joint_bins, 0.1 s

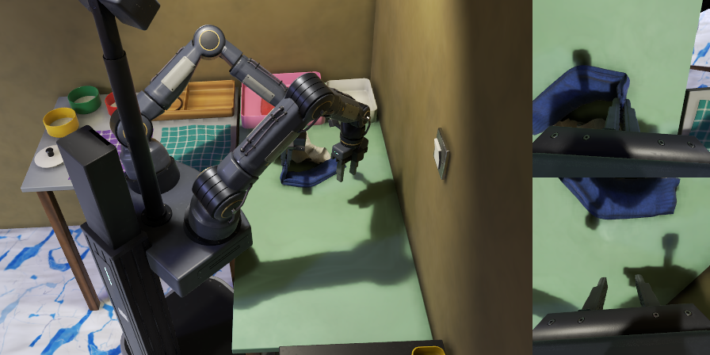R joints 5 43 -1 88 -24 55 -75, 502 -260 107, -10 1 -99, 99 -8 -10, 46. L joints -17 66 22 84 -45 61 -77, 445 -50 67, -10 7 -99, -64 76 12, 5. Torso joints 537. Base. Camera -557 -1117 1368, 48 56 -68, 72 -69 -6

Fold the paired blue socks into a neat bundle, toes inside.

128 128 128 128 128 128 128 106 126 132 128 119 130 136 127 0 128 128 128 128
